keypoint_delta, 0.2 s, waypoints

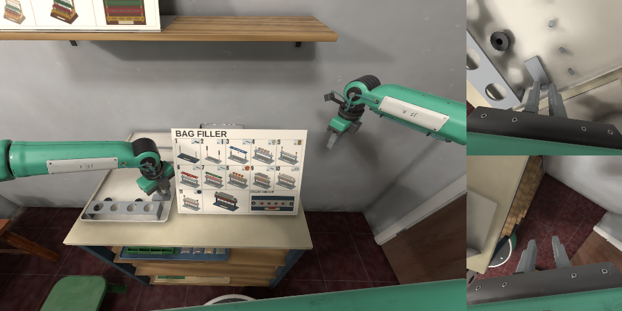R 370 467 512, 0 100 1, 80 0 60, 27. L -251 590 375, 0 100 0, 62 0 79, 15. Base. Camera 624, 0 72 69, 100 0 0

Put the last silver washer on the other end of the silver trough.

R500500500 L500458500491499488509499511 B500500500
